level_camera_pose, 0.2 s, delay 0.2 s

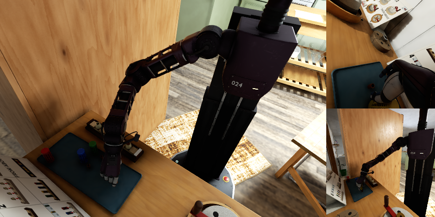R -119 691 342, -9 100 0, 3 1 -100, 26, tips 13 13 105, 13 66 105, 6 36 62, -9 34 55, -19 34 49. Base. Camera 739, 6 69 72, 100 -8 0
R470673335491600500503501400026t500500500i500500500m500500500r500500500l500500500 B500500500

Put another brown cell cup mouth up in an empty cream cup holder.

R470676335491600500503501400018t500505500i500495500m500500499l501499501
